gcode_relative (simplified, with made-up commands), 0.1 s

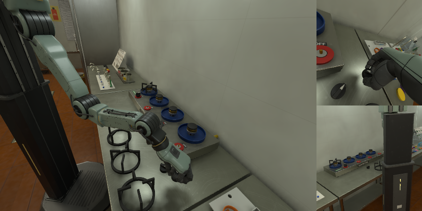R 744 -260 72, 1 0 -100, 95 -31 1, 29, tips 20 32 148, 31 79 150, 9 81 149, -13 50 68. Base. Camera 689 -643 603, -8 87 -48, 99 11 4

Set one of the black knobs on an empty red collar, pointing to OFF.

G91 G1 X1.0 Y10.6 Z7.1 A0.0 B0.1 C-3.8 S14.3
M100 (ring) 0.0 1.0 -0.3
